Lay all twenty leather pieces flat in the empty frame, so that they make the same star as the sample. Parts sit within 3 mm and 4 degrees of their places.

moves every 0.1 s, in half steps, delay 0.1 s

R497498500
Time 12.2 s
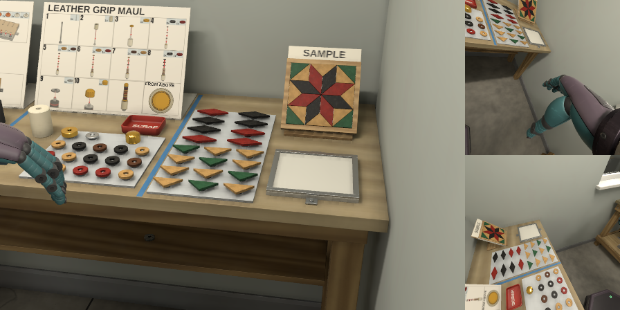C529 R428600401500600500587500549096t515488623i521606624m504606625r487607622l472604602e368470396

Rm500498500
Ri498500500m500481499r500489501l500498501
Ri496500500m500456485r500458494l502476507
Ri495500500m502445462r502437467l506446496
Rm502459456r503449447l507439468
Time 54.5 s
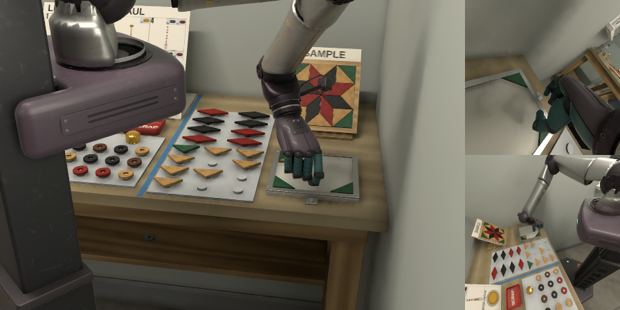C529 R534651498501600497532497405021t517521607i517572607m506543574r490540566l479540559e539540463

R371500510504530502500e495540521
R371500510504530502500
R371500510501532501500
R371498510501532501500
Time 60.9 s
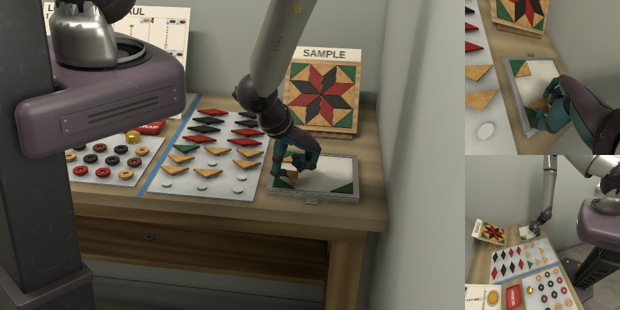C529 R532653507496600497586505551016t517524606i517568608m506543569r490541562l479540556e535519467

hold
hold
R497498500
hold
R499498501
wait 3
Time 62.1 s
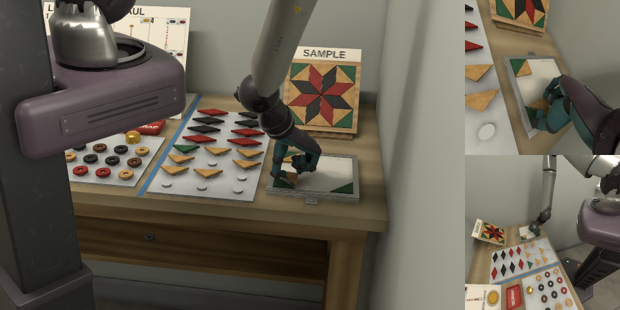C529 R531654507493600496586508550016t517524606i517568608m506543569r490541562l479540556e534519468

R499510499
hold
R499502499t500501500i500499500
Rt500499500i500501500
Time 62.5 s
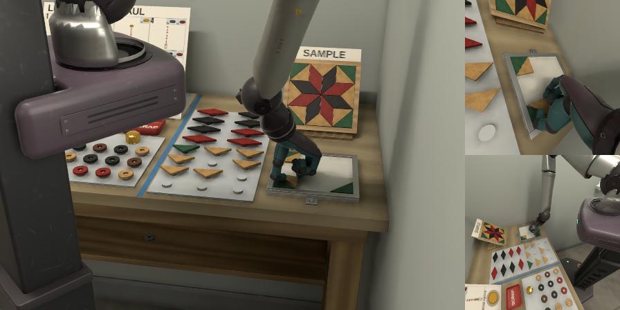C529 R531656507491599495587511549016t517524606i517568608m506543569r490541562l479540556e534520469

Rt500496501i500503500
hold
Rt500498500i500503500m500500502r500500502l500500501
Rm500500503l500500502
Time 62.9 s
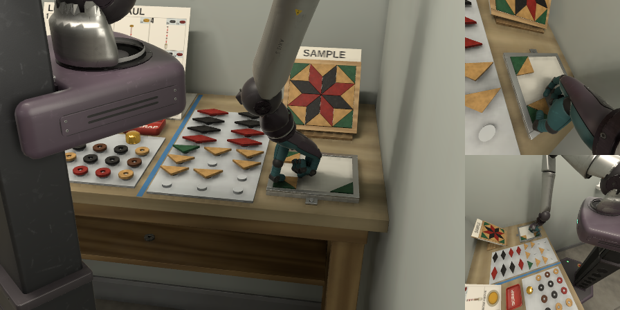C529 R531656507491599495587511549021t517521607i517571608m506543569r490541562l479540556e534520469

R496500496t500501499m500500504r500499503
R493500496r500500502l500500502
R492500494m500500502r500500502
R492500494i500500499l500500501
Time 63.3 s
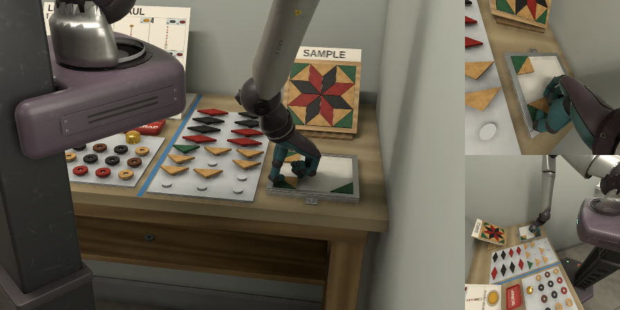C529 R531656507491599495587510549021t517522606i517572608m506543573r490540565l479539558e535520469

Rl500500501
hold
hold
R500484500
R497470500500498500500i499500500
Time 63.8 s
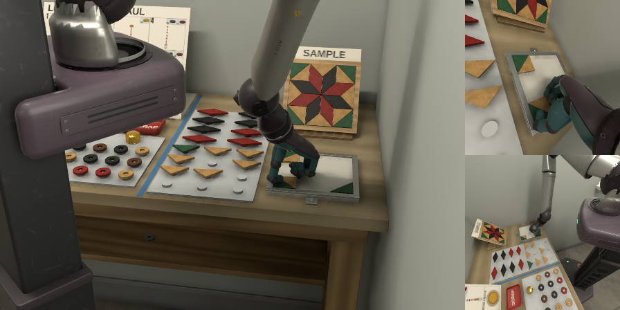C529 R530656506491599495587510549021t517522606i517572607m506543574r490541566l478539559e535521469

R477464505500488500500
R449470507501476499500e494482500
R416482514502460496500e500502506
R389490518503450494500
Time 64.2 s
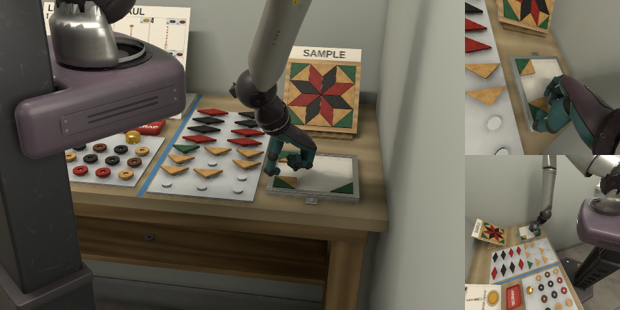C529 R527652507491599495584510554021t517522606i517572607m506543574r490541566l478539559e533516469

R374496521504442496500
R368498521506438497500
R367500520506438497500
R367500520506438497500
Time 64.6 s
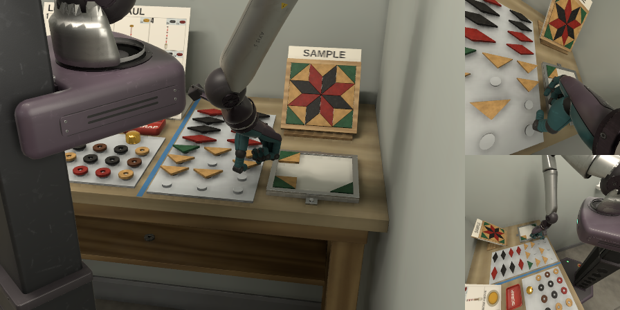C529 R508650511496600494563507578021t517522606i517572607m506543574r490541566l478539559e533520473

R367500520506438497500e489542561
R368498519507438499500
R375500517507442499500
R389500515506448500500
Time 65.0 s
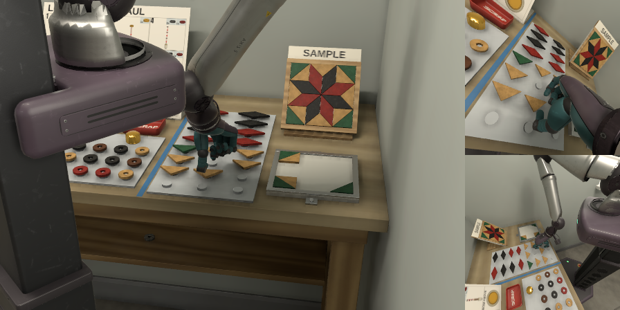C529 R485650514499600496531504595021t517522606i517572607m506543574r490541566l478539559e531527484

R412502512506458500500
R438502507504470502500
R465502504
hold
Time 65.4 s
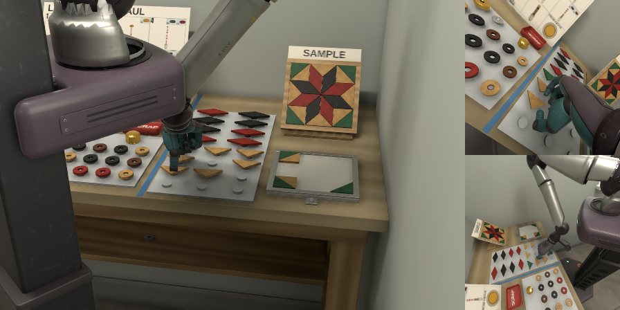C529 R469651517500600499504501600021t517522606i517572607m506543574r490541566l478539559e527532494

R496500498500498500500
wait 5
R500498497
hold
hold
R500512497
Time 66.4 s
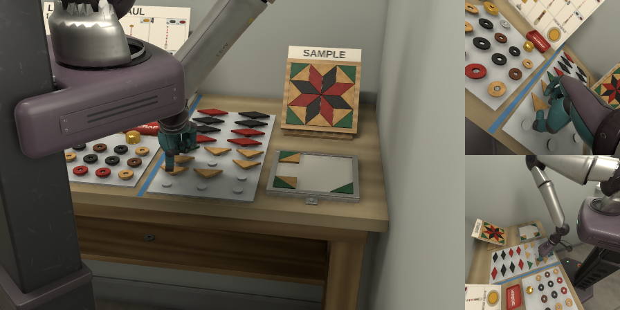C529 R467651517500600500501500600021t517522606i517572607m506543574r490541566l478539559e526532495

R502522496
R502528496
R500524497
R500516500503502500500
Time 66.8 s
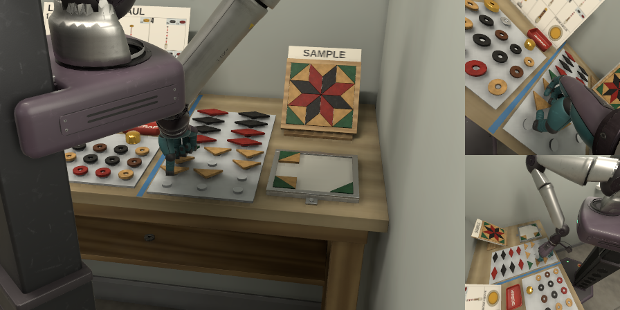C529 R468654517500600500501500600021t517522606i517572607m506543574r490541566l478539559e527535495

R499508499t501505500i501495500
hold
R500500497500500500500t500504500
Rt499500500i499500500
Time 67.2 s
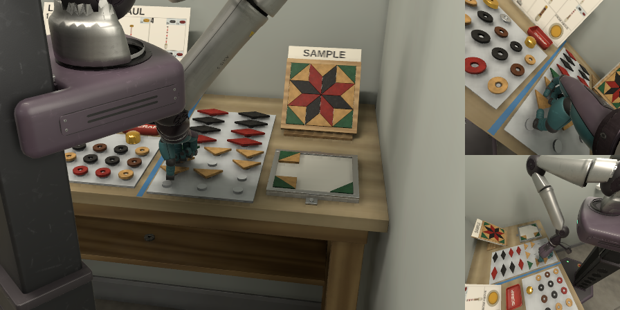C529 R468656517500600501502499600016t517525606i517569607m506543574r490541566l478539559e527538495

Ri500498499m500500499r500500499l501500499
Rm500500497r500500498l501500498
Rt500501499i500497499r500500497l500500497
R499488499i500498500m500500497
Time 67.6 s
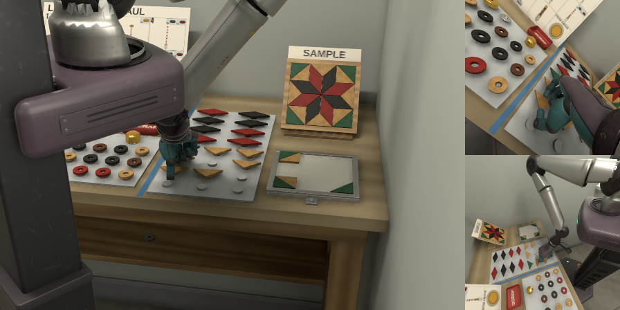C529 R468656517500600500502500600016t516524607i517568607m506543573r490541565l479539559e527538495

R503476497500502500500r500500498
R517468495500514500500
R536468491500528500500e515476466
R560478487501548499500e525492451
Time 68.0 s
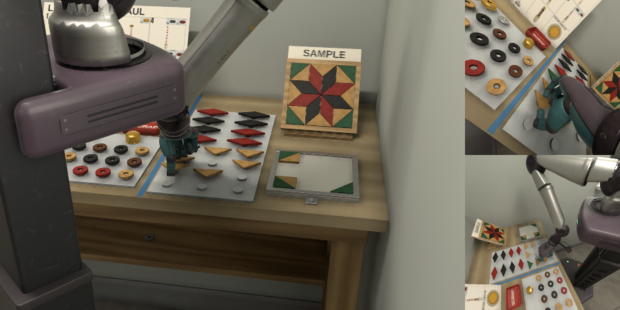C529 R468653517500600500504500600016t517525606i517568608m506543570r490541562l478539556e527535494

R578488483501562499500
R591496482501572499500
R594498482501574499500
R595498481501576499500
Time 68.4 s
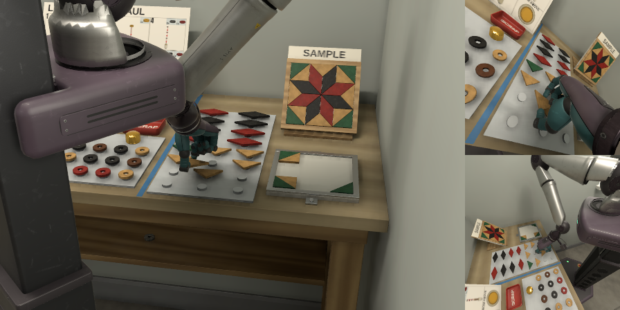C529 R480650515500600501536499593016t517525606i517568608m506543570r490541562l478539556e532534485

R595498481501576499500e521508441
R594498482503576497500e521508444
R594500482501576499500e517506448
R594500482500576497500e514506454
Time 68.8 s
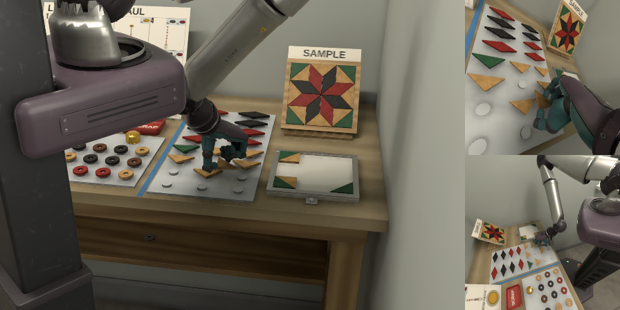C529 R497650512501600501573498568016t517525606i517568608m506543570r490541562l478539556e535535475

R594500482500576497500
R594498482500576497500
R594498482500576497500
R594498482500576497500e506506466
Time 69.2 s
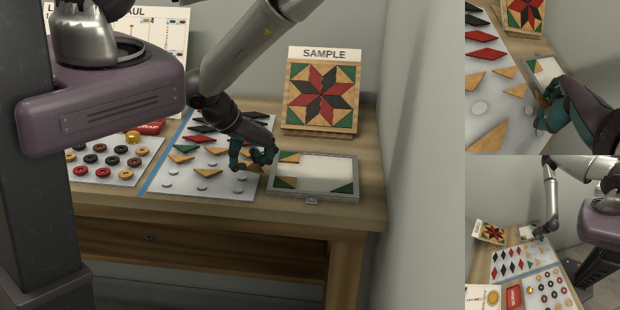C529 R513651509502600501595497530016t517525606i517568608m506543570r490541562l478539556e538535468

R594498482500574497500e505512468
R594498482500574497500
R594498482499576499500
R594498482499576499500
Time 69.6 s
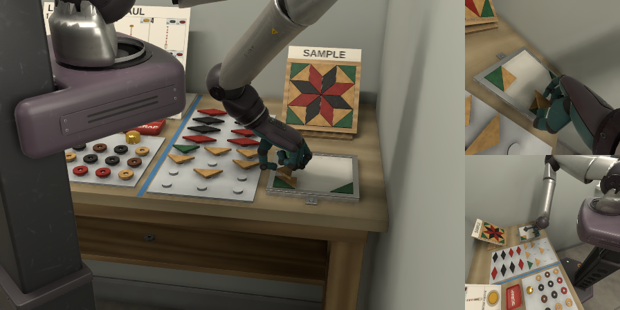C529 R529650507504600500599496486016t517525606i517568608m506543570r490541562l478539556e539536462

R592500484499574499500e503522480
R585502485499570499500
R578506486499564499500
R561508489499550499500
